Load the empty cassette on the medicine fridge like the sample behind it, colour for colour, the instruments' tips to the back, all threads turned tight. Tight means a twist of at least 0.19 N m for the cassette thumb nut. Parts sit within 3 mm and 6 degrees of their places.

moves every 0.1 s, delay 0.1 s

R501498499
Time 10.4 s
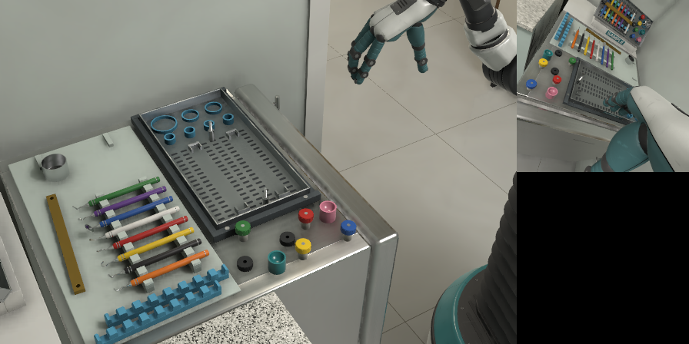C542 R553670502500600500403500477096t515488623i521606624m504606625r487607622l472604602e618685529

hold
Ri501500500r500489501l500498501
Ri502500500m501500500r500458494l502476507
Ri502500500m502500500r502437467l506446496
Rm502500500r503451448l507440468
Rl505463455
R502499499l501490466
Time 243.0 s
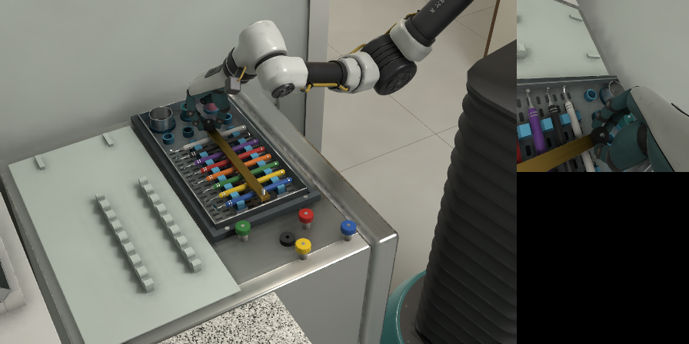C542 R471715525497600501405497532016t507530623i525559625m505563625r490542557l478541551e562699552

Rt500496500i500505500m500504500
Rt504492500i500510500m501509500r500500503l500500502
Rt506494500i499510500m501506500r500499504l501498505
Rt506497501i499506501
Rt504500501i499502500l500500503
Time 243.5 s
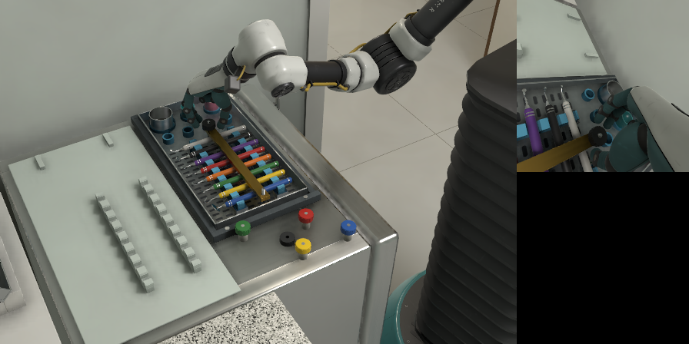C542 R471715526497600501406497533034t512522624i524571625m506571625r491540561l479539556e562699552

Rr500500502l500500502
R501497500
R502490500t501501500r500500502
R502483499t501498500i500502500m500502500r500500502l500500501
R503480495500496500500t501498500l500500501
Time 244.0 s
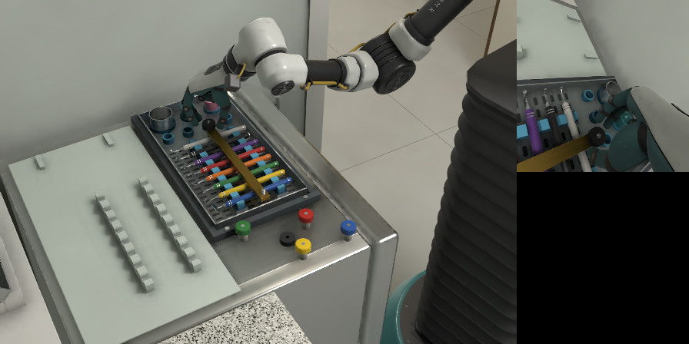C542 R471712526497600501406497533034t515522625i524571625m506571625r491540564l478539558e561698552

R505483490500492500500r500500502
R508489485500487500500
R511495480500482500500
R513498475500477500500
R515498471500475500500
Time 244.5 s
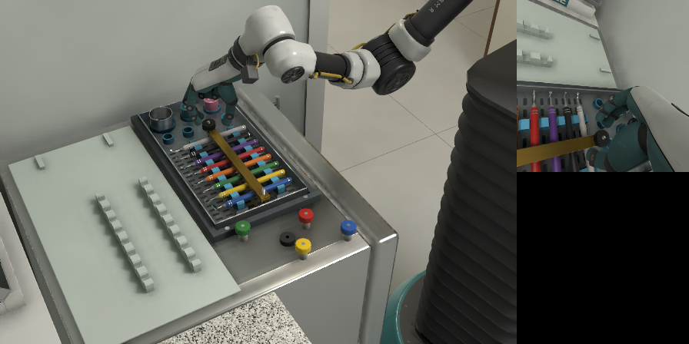C542 R475708517497600501400497506037t515521625i524573625m506573625r491540566l478539559e562699551

R515498469500474499500
R515498469500473499500
R516498469500472500500
R516498469500472500500
R516499469500473499500
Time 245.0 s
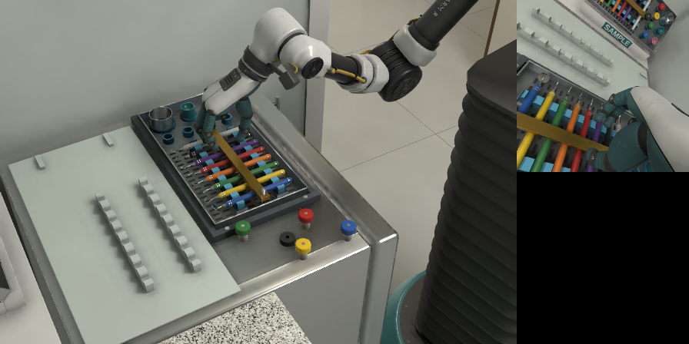C542 R483708501498600500410498457037t515521625i524573625m506573625r491540566l478539559e564700547

R515498468500473499500
R515498469500473500500
R516498469500473500500
R516498469500473499500
R515498469500473499500
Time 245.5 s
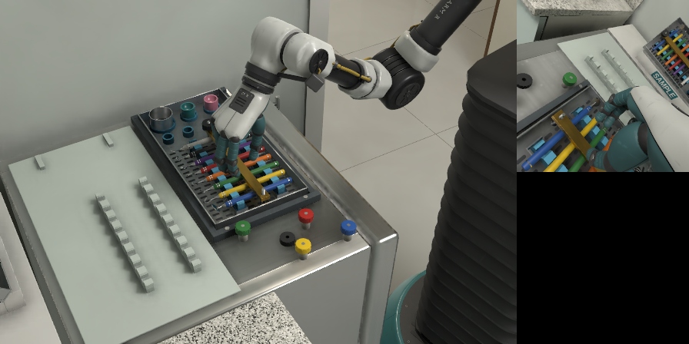C542 R491708484499600500441499419037t515521625i524573625m506573625r491540566l478539559e563699538

R514498472500476499500
R513498475500478499500
R511498479500482500500
R509498483499486500500
R507498488499489500500
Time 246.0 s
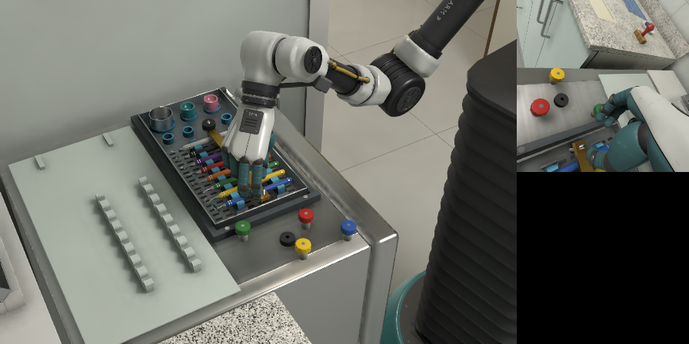C542 R496708472500600500475500403037t515521625i524573625m506573625r491540566l478539559e562696529

R505497492500493500500
R503499496500497500500
R502498499500499500500
R501498500
hold
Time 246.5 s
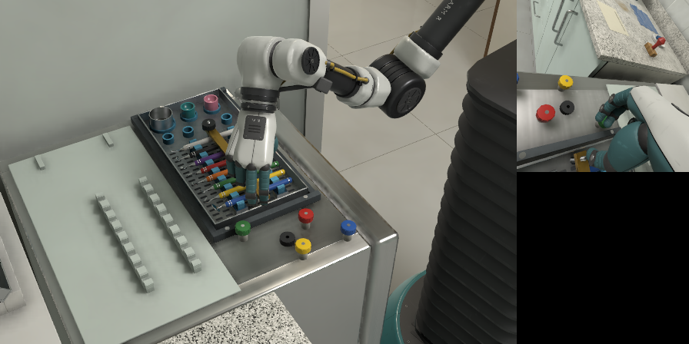C542 R497708470500600500482500402037t515521625i524573625m506573625r491540566l478539559e561695527

hold
B501507497
B503521491
B506536484
B509547479
B510551478
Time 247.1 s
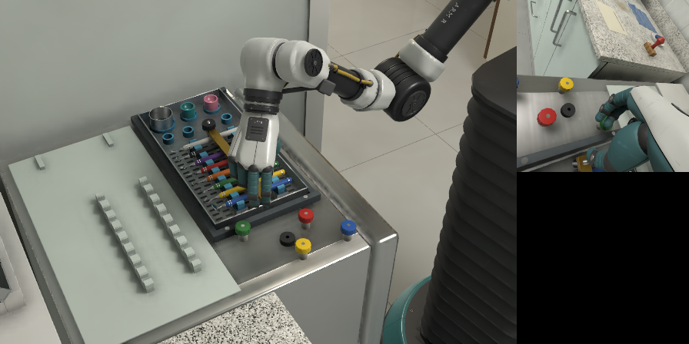C542 R501708466500600500478500402037t515521625i524573625m506573625r491540566l478539559e569695518

B509548479
B507538483
B504522490
hold
hold
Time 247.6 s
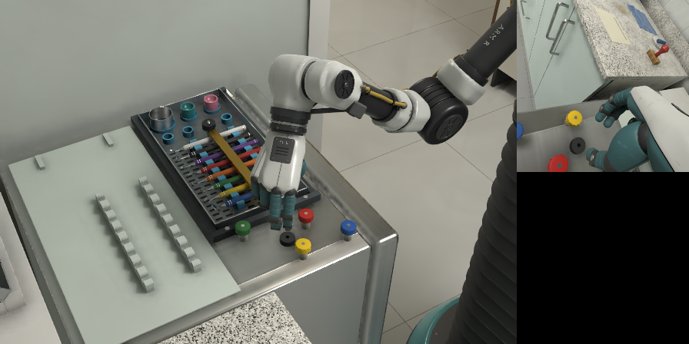C542 R508707454500600500473500404037t515521625i524573625m506573625r491540566l478539559e576695508

hold
hold
hold
hold
hold
